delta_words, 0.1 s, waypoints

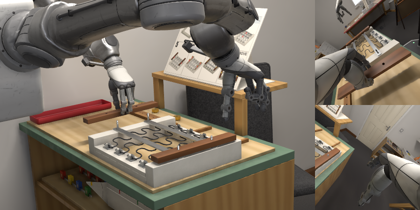R 186 357 1217, 0 100 0, 82 0 57, 104, tips 9 -10 133, 26 112 135, 7 113 135, -11 43 72. L -147 481 1722, 0 100 0, -57 0 82, 29, tips 15 -27 134, 25 -72 135, 6 -72 135, -11 -45 61. Base. Camera 592, -1 26 96, 100 5 0

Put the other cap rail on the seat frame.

R left 1 up 1 tipaway 0t500500500i499500500r500500501 L right 13 up 14 near 24 cw 1 close 14t501484496i499509498m500509497r500499500 B499500500
